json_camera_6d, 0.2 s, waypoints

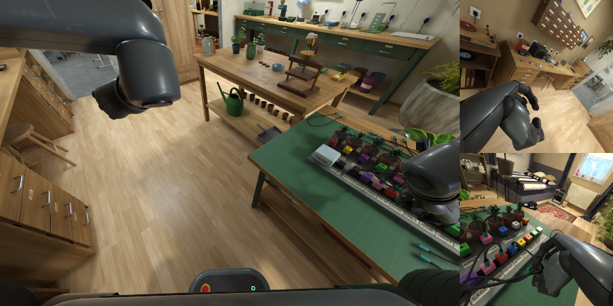R 490 143 429, 9 40 91, 85 45 -28, 0, tips 15 43 108, 24 50 109, 6 45 63, -14 43 56. L -254 -150 385, -21 -39 90, 90 -43 3, 5, tips 17 -31 108, 25 -61 109, 6 -44 75, -13 -40 66. Base. Head -1 47. Camera 526, 0 -68 -74
{"right": {"position": [0.490, 0.143, 0.429], "rotation": [0.520, -0.800, 0.298, 0.849, 0.447, -0.282], "gripper": 0.000, "thumb": [0.015, 0.043, 0.108], "index": [0.024, 0.050, 0.109], "middle": [0.006, 0.045, 0.063], "ring": [-0.014, 0.043, 0.056]}, "left": {"position": [-0.254, -0.150, 0.385], "rotation": [-0.374, -0.815, -0.443, 0.903, -0.429, 0.026], "gripper": 0.005, "thumb": [0.017, -0.031, 0.108], "index": [0.025, -0.061, 0.109], "middle": [0.006, -0.044, 0.075], "ring": [-0.013, -0.040, 0.066]}, "base": [0.000, 0.000, 0.000], "head": [-0.026, 0.828]}

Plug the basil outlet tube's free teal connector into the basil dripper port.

{"right": {"position": [0.495, 0.151, 0.423], "rotation": [0.488, -0.795, 0.361, 0.871, 0.414, -0.266], "gripper": 0.000, "thumb": [0.019, 0.049, 0.104], "index": [0.023, 0.042, 0.104], "middle": [0.006, 0.045, 0.063], "ring": [-0.013, 0.042, 0.057]}, "left": {"position": [-0.254, -0.151, 0.385], "rotation": [-0.374, -0.814, -0.444, 0.903, -0.429, 0.026], "gripper": 0.004, "thumb": [0.017, -0.032, 0.107], "index": [0.026, -0.061, 0.109], "middle": [0.006, -0.044, 0.075], "ring": [-0.013, -0.040, 0.065]}, "base": [0.000, 0.000, 0.000], "head": [-0.026, 0.828]}
